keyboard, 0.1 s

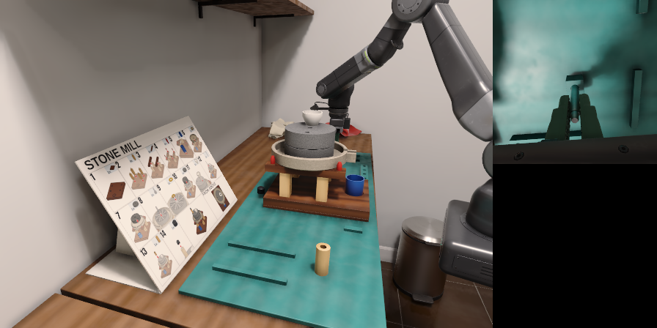R 328 364 1136, 0 100 0, 32 0 95, 11. Camera 1258, -1 35 94, 100 2 0

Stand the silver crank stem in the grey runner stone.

> r5 x10
